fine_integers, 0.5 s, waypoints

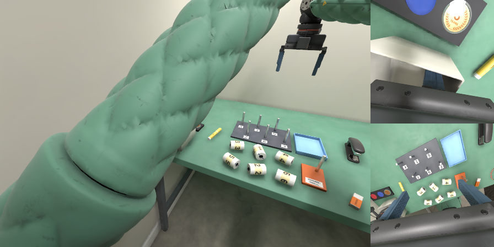R 906 116 338, 0 0 -100, 0 -100 0, 110. L 692 473 22, 0 0 -100, 32 -95 0, 0. Camera 134 57 472, 68 53 -50, 61 -79 -1
90616,11610,33814,31400,-18,-23,11000,69159,47338,2185,-30996,-5014,-29,0

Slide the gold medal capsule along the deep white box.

90692,11614,33769,31386,-35,-20,11000,66617,48372,1999,-30991,-5014,-39,0
